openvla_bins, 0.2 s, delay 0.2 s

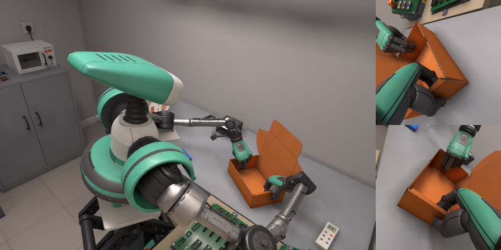R 348 302 1037, -4 82 58, -28 -56 78, 4, tips 14 39 123, 22 58 123, 6 58 123, -10 43 56, -22 42 50. L 258 201 1212, 19 72 67, -29 -61 74, 6, tips 14 -31 123, 22 -52 121, 5 -51 120, -11 -43 53, -23 -42 51. Base. Camera 843, 5 -84 -54

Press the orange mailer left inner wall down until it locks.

128 133 132 130 127 129 0 128 125 130 129 130 129 128 130 128 128 128 128 128 128 128 128 128 128 128 128 128 0 128 128 128 128 128 128 128 128 128 128 128 128 128 128 128 128 128 128
